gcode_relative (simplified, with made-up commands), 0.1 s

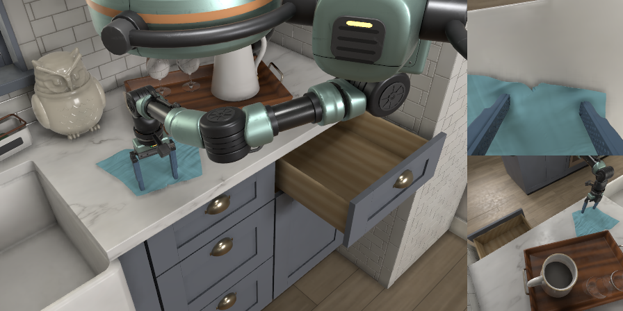R -11 487 928, 0 1 -100, -77 64 0, 80. Camera -714 -56 1695, 71 33 -63, 39 -92 -4

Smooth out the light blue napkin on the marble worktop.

G91 G1 X-11.3 Y-5.0 Z0.0 A0.1 B0.2 C0.6 S80.0
